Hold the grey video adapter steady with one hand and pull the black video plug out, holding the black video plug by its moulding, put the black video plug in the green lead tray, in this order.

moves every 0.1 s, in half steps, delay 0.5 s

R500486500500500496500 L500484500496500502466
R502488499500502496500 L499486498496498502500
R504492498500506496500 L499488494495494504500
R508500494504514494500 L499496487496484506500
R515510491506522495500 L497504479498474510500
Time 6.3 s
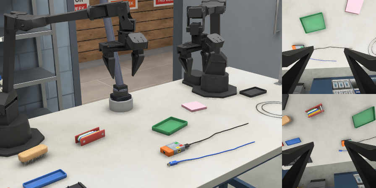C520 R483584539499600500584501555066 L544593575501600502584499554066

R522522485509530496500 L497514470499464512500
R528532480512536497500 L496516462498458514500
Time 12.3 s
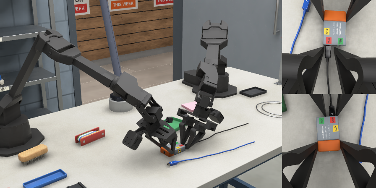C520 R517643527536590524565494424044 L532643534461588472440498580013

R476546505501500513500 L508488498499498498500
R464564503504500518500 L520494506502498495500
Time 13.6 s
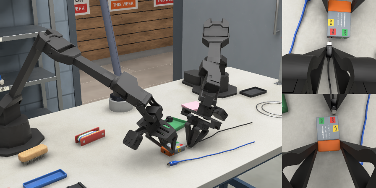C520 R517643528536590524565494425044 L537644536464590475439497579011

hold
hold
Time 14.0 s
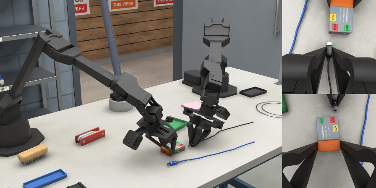C520 R517643528536590524565494424044 L539644537466591477438497579011

R460554476501504517500 L493448494490502502500
R475532483501504511500 L486432504487504506500
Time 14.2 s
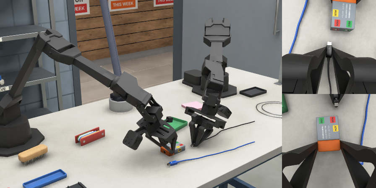C520 R517643528536590524565494424044 L541643538467592479438496578011

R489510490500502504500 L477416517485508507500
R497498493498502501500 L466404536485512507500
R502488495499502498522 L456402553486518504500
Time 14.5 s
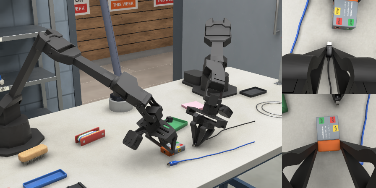C520 R517643527536590524565494424044 L541643538467592479437496578011

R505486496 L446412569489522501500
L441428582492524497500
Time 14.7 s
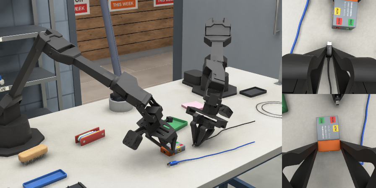C520 R517643527536590524565494424044 L541643538467592479438496578011

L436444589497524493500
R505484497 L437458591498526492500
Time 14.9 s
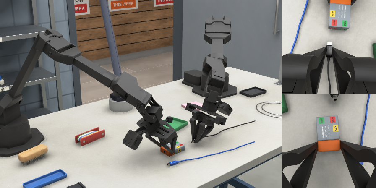C520 R517643527536590524565494424044 L539638541465591478440496580012

R502474495 L441468591500526491500
R498460492 L448478588500524491500
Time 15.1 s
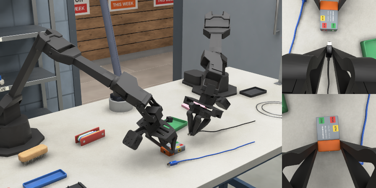C520 R517643527536590524565494424053 L536634546463591479445497583011

R489428485498500496500 L456490576498520492500
R482394475 L464498561497516493500
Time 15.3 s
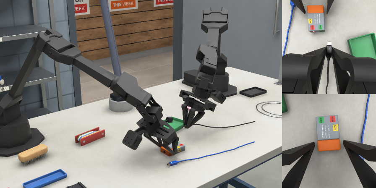C520 R517643527536590524565495424066 L531631553464591482450498587011

R478364471 L474500539496512495500
R476358472 L483496521
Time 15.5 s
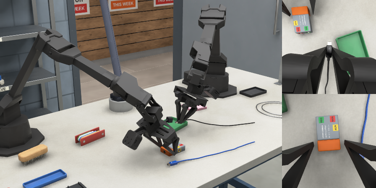C520 R517643527536590524565495424066 L526631561465593486456497590011

R480376476 L492488506
R488398484
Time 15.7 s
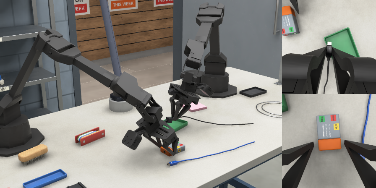C520 R515643527534591525565496424066 L523632568467594490462497592011

R495424489
hold
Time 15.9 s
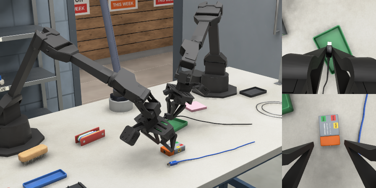C520 R513635525534591525565496424066 L520635572469595492466497594011

hold
hold
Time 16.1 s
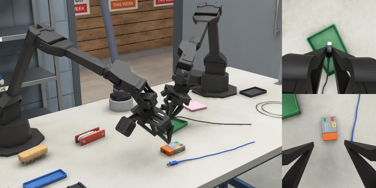C520 R511628523534591525565497424066 L519636574470595492467497594011

L494480496
L493486494493500503500
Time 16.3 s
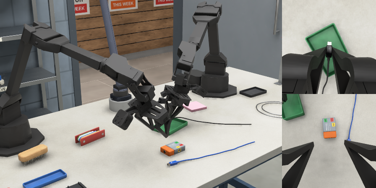C520 R509624523533591525565497424066 L519636574470595492467497594011

L489496496491500504500
L488508497491498504500
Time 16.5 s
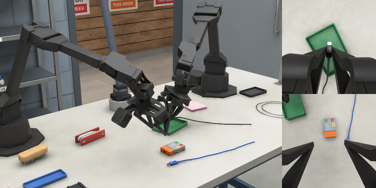C520 R509624523533591525565497424066 L519636574470595492467497594011

L488518499
L490524498493500503500
L493524499
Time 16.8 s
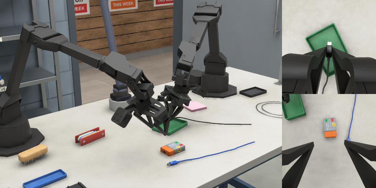C520 R509624523533591525565497424066 L519637574470595492466497594011

L496518500496500502500
L496508500
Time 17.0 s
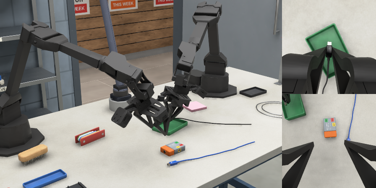C520 R509624523533591525565497424066 L519638573469595490466499594011

hold
hold
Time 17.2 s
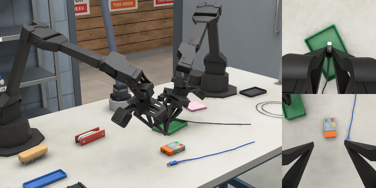C520 R509624523533591525565497424066 L518640573469594488466500594011

hold
L496494500498500501510
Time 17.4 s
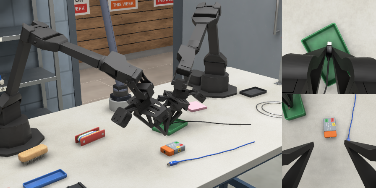C520 R509623523533591525565497424066 L518642573468594488466501594011

L496494500498500501509
hold
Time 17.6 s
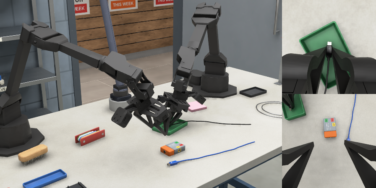C520 R509623523533591525565497424066 L518643573469594488466501594011

hold
L495480498496500502500
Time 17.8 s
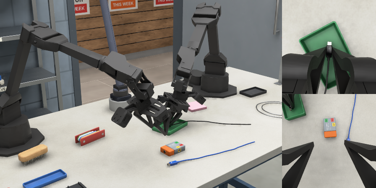C520 R509623523533591525565497424066 L518643573468594488466501594011

L492454493493500503500
L494420492491500504540
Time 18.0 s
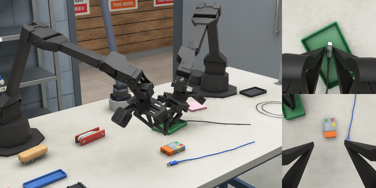C520 R509623523533591525565497424066 L518643573468594487466501594020

L497382493491502504540
L503352492489502505540
L513344499491500504532
L520358500
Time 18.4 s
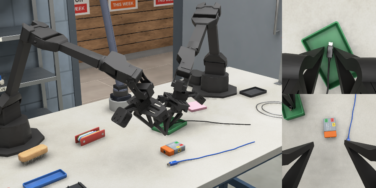C520 R509623523533591525565497424066 L518643573469594488465501594020

L522382499
L514410496
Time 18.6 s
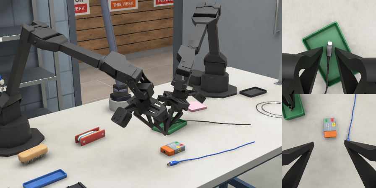C520 R509623523533591525565497424066 L518638574469594488465501594034

L506436495491500504500
hold
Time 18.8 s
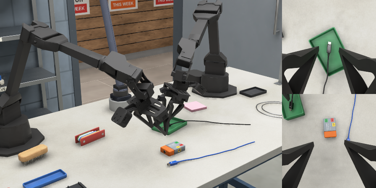C520 R509623523533591525565497424066 L519628574468594488466501594052

hold
hold
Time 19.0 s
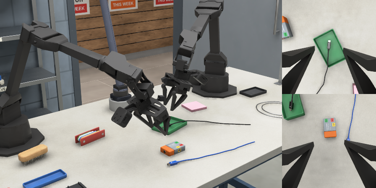C520 R509623523533591525565497424066 L521621575468594487466501594066

hold
hold
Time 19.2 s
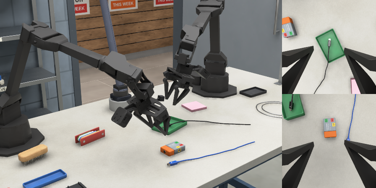C520 R509623523533591525565497424066 L522618575468594488466501594066

hold
hold
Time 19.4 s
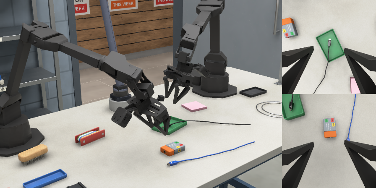C520 R509623523533591525565497424066 L522617575468594487466501594066

hold
hold
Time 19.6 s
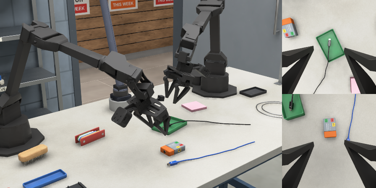C520 R509623523533591525565497424066 L522617575468594487466501594066

hold
hold
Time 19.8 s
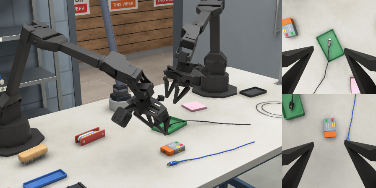C520 R509623523533591525565497424066 L522617575468594487466501594066

hold
hold
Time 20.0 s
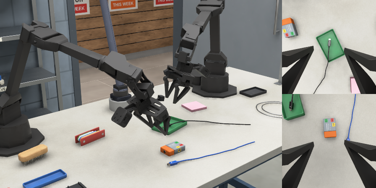C520 R509623523533591525565497424066 L522617575468594487466501594066

hold
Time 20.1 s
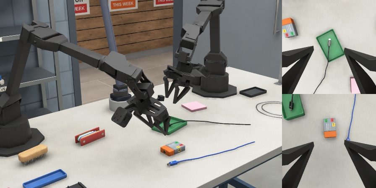C520 R509623523533591525565497424066 L522617575468594487466501594066

hold
hold
hold
hold
hold
hold
hold
R506460495
done
